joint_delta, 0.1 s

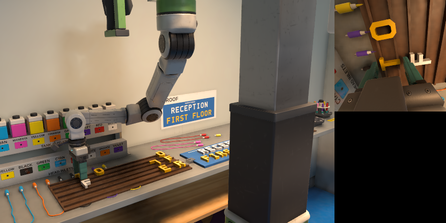R joints 12 39 -88 95 -141 95 -12, 586 319 890, 0 0 -100, -100 -3 0, 64. Torso joints 604. Base. Camera -552 637 1406, 81 -54 -23, -56 -83 -2

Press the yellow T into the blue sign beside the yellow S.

R500500494491499489499460 B500500500
